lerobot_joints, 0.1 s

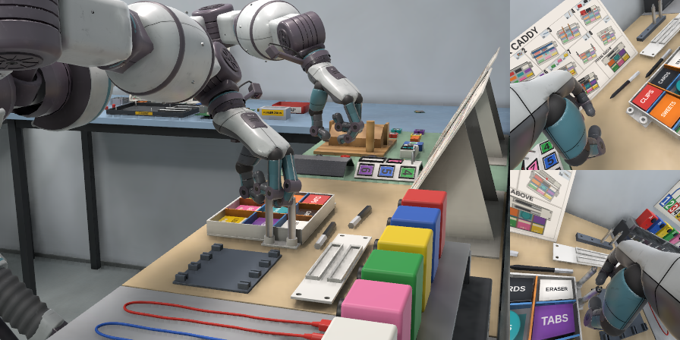R joints 148 34 -109 124 67 -95 119, 674 -78 72, 3 -4 -100, 86 -51 5, 12, tips 24 35 133, 26 82 135, 9 54 92. L joints -25 112 66 118 86 -55 32, 706 272 115, -3 -5 -100, -93 36 1, 9, tips 24 -37 134, 26 -79 135, 8 -54 93. Torso joints 293. Base. Camera 1042 -1148 406, -33 91 -23, 94 34 -2
{"right_j1.pos": 147.8, "right_j2.pos": 34.1, "right_j3.pos": -109.1, "right_j4.pos": 123.9, "right_j5.pos": 67.3, "right_j6.pos": -94.7, "right_j7.pos": 118.5, "right_grip.pos": 10, "right_thumb_x.pos": 24.3, "right_thumb_y.pos": 35.0, "right_thumb_z.pos": 133.1, "right_index_x.pos": 25.8, "right_index_y.pos": 81.8, "right_index_z.pos": 134.9, "right_middle_x.pos": 8.7, "right_middle_y.pos": 54.0, "right_middle_z.pos": 92.4, "left_j1.pos": -24.8, "left_j2.pos": 111.9, "left_j3.pos": 66.2, "left_j4.pos": 117.6, "left_j5.pos": 85.6, "left_j6.pos": -55.3, "left_j7.pos": 32.4, "left_grip.pos": 7, "left_thumb_x.pos": 24.4, "left_thumb_y.pos": -37.3, "left_thumb_z.pos": 133.6, "left_index_x.pos": 26.3, "left_index_y.pos": -78.8, "left_index_z.pos": 135.3, "left_middle_x.pos": 8.4, "left_middle_y.pos": -54.0, "left_middle_z.pos": 93.2, "t1.pos": 293.0, "forward.pos": 0.0, "left.pos": 0.0, "turn_left.pos": 0.0}

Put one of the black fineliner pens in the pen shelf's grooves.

{"right_j1.pos": 149.5, "right_j2.pos": 34.4, "right_j3.pos": -108.1, "right_j4.pos": 123.6, "right_j5.pos": 69.3, "right_j6.pos": -95.2, "right_j7.pos": 117.4, "right_grip.pos": 11, "right_thumb_x.pos": 24.6, "right_thumb_y.pos": 34.2, "right_thumb_z.pos": 133.1, "right_index_x.pos": 25.9, "right_index_y.pos": 81.9, "right_index_z.pos": 135.0, "right_middle_x.pos": 8.7, "right_middle_y.pos": 54.3, "right_middle_z.pos": 92.3, "left_j1.pos": -26.8, "left_j2.pos": 118.7, "left_j3.pos": 65.1, "left_j4.pos": 116.4, "left_j5.pos": 79.1, "left_j6.pos": -53.2, "left_j7.pos": 46.9, "left_grip.pos": 7, "left_thumb_x.pos": 24.3, "left_thumb_y.pos": -37.3, "left_thumb_z.pos": 133.6, "left_index_x.pos": 26.3, "left_index_y.pos": -79.0, "left_index_z.pos": 135.4, "left_middle_x.pos": 8.4, "left_middle_y.pos": -54.1, "left_middle_z.pos": 93.3, "t1.pos": 293.2, "forward.pos": 0.0, "left.pos": 0.1, "turn_left.pos": 0.0}
